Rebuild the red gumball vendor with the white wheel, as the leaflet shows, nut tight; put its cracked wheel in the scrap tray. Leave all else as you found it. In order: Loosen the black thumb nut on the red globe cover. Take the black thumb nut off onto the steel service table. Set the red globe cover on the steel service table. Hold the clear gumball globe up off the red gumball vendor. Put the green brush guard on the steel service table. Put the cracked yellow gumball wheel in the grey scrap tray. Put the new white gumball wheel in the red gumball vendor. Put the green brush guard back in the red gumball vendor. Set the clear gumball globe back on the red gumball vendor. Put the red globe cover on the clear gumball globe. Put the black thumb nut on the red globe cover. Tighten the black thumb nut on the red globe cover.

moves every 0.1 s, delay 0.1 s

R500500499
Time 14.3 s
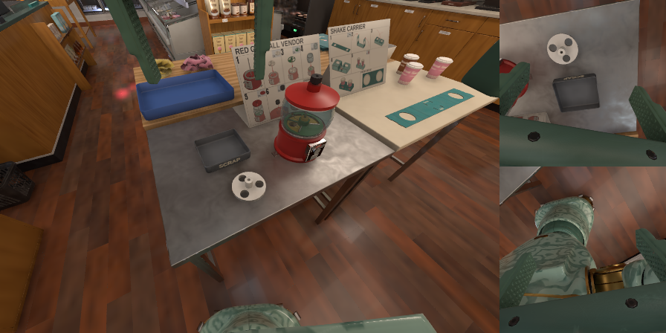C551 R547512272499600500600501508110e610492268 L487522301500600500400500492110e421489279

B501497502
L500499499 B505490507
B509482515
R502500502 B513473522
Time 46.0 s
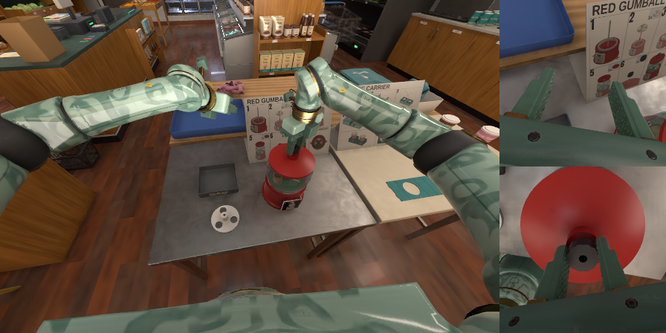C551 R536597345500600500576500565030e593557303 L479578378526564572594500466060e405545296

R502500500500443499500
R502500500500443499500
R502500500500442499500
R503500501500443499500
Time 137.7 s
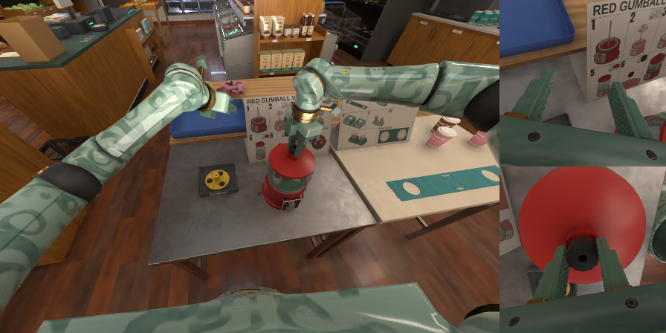C551 R536597345499600499526499403030e594532304 L479578377526564572594500466060e413568293

R502499501501558499500
R502499501501558499500
R502499501501558499500
R502499501501558499500
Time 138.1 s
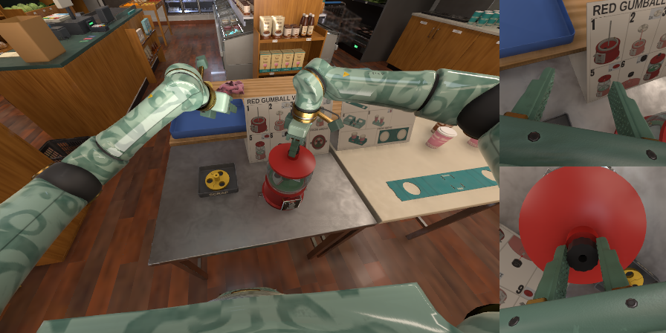C551 R536597345499600499444499417030e595535304 L479578377526564572594500466060e413568294

R502499501501558499500
R502499501501558499500
R502499501501558499500
R502499501501558499500
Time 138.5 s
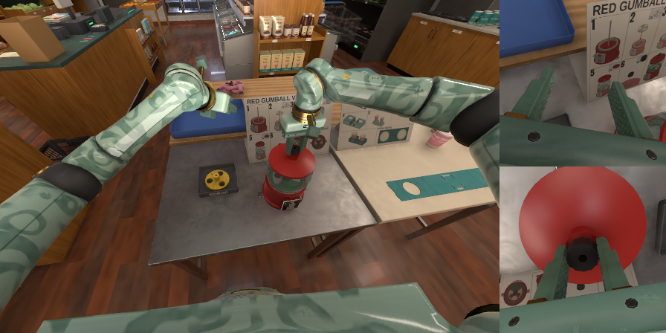C551 R536597345499600499401499490030e595539304 L479578377526564572594500466060e413568294

R502499501501558499500
R502499501501557499500
R502499501501558499500
R502499501501558499500
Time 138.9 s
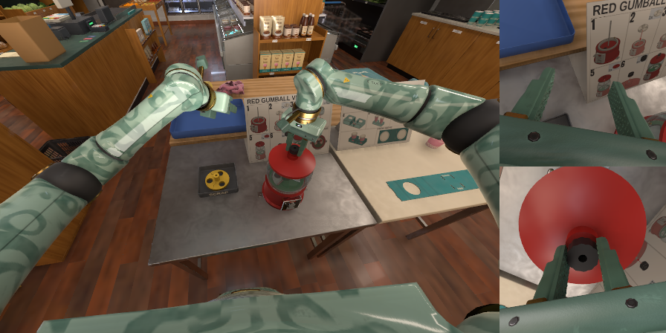C551 R536597345499600500427499569030e596544304 L479578377526564572594500466060e413568294

R502499501500558499500
R502499501500558499500
R502499501500558499500
R502499501500558499500
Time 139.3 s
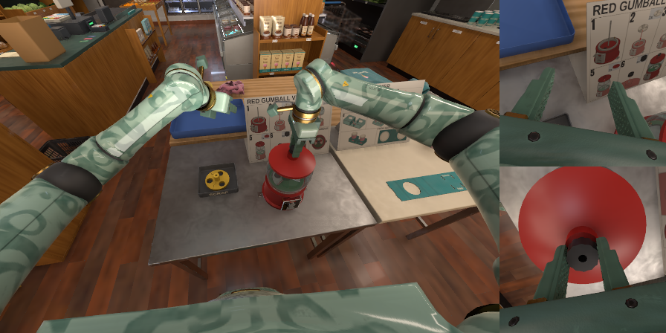C551 R536597345500600500505500600030e595549303 L479578377526564572594500466060e413568294

R502499501500558500500e496516499
R502499501501558500500
R502499501501555500500
R502499501501552500500e494520498
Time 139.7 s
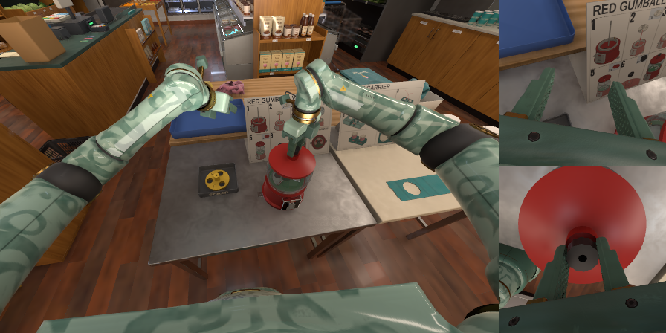C551 R536597345500600499579500562030e594555303 L479578377526564572594500466060e413568293

R502499502501539500500
R502499502501519500500
R502499502501507500500
hold
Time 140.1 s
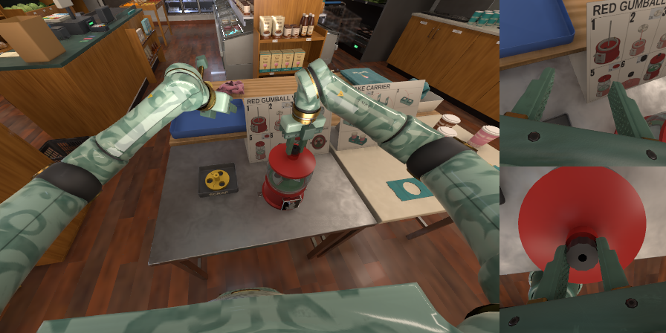C551 R536597345500600499597500524030e591562302 L479578377526564572594500466060e413568294

R502499502500503500516
hold
R502499502501502500500
hold
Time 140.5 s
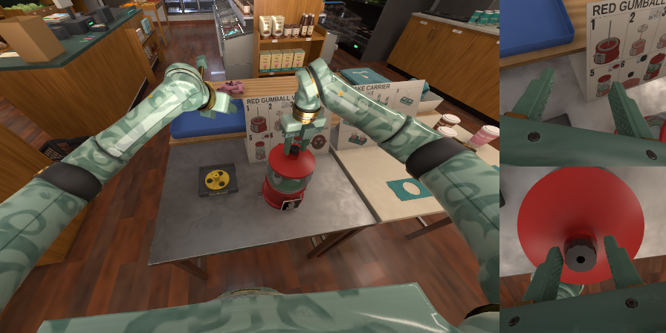C551 R536597345500600499598500522046e591562302 L479578377526564572594500466060e413568293

hold
R500492499
R500481499
R505474501
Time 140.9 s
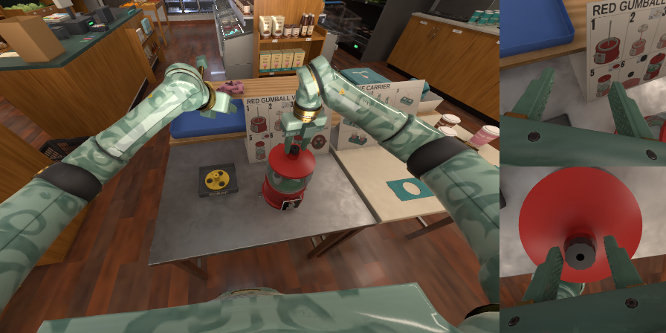C551 R537595345500600500598500522046e591561302 L479578377526564572594500466060e413568293

R514472502
R524472504
R532472505e520473494
R532476505e520472493
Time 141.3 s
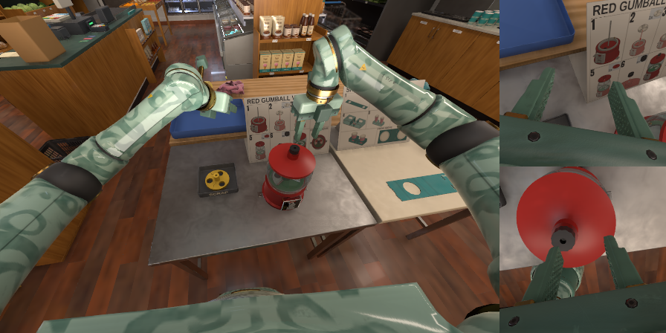C551 R544583346500600500598500522046e595553303 L479578377526564572594500466060e413568293

R527481504e516479493
R517489502
hold
R501499500500500499500
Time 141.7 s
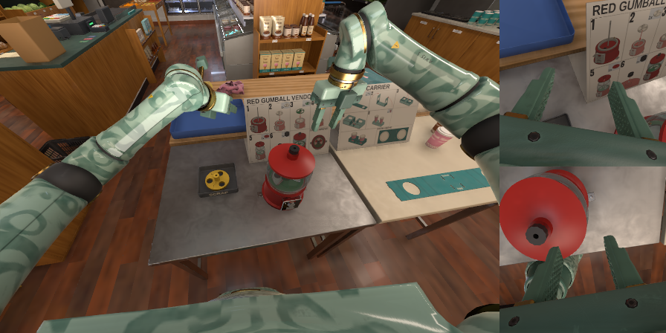C551 R554576348499600500598501522046e602544300 L479579378526564572594500466060e413568293

hold
hold
hold
hold
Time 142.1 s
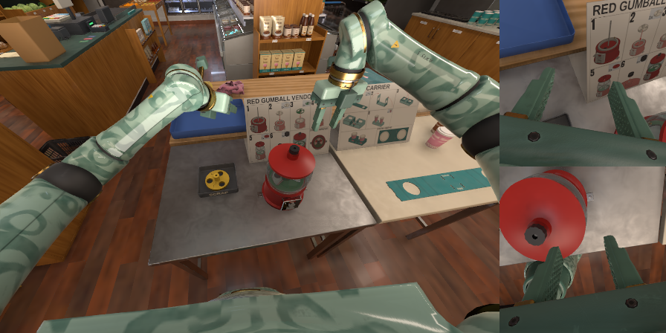C551 R554576348500600500598500522046e602544300 L479579378526564572594500466060e413568293

hold
hold
hold
hold
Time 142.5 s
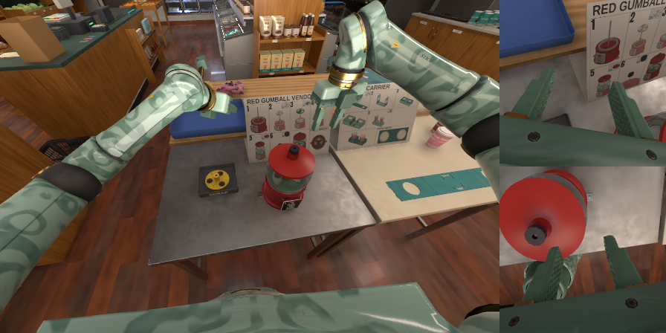C551 R554576348500600500598500522046e602544300 L479579378526564572594500466060e413568293

hold
hold
hold
hold
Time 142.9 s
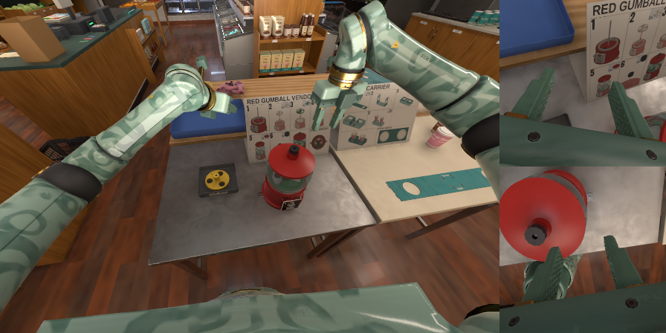C551 R554576348500600500598500522046e602544300 L479579378526564572594500466060e413568293

done
